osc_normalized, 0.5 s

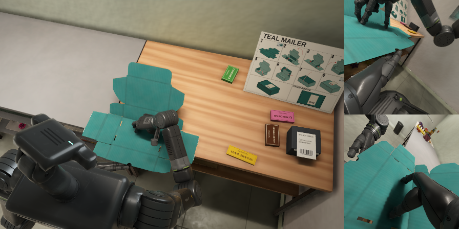R 396 -28 795, 5 2 -100, 6 100 3, 95, tips 16 -9 124, 24 99 126, 7 101 125, -10 42 59, -22 41 53. L 160 21 725, -51 -72 -46, -82 57 2, 29, tips 56 -104 74, 27 -143 97, 4 -153 102, -18 -145 97, -40 -123 85. Base. Camera -88 -335 1969, 45 16 -88, 28 -96 -4

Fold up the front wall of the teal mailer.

[0.000, 0.000, 0.000, 0.000, 0.000, 0.000, -0.66, 0.000, 0.000, 0.000, 0.000, 0.000, 0.000, 0.000, 0.000, 0.000, 0.000, 0.000, 0.000, 0.000, 0.000, 0.000, 0.058, 0.031, 0.354, 0.179, -0.223, -0.057, 0.39, 0.000, 0.000, 0.000, 0.000, 0.000, 0.000, 0.000, 0.000, 0.000, 0.000, 0.000, 0.000, 0.000, 0.000, 0.000, 0.000, 0.000, 0.000]
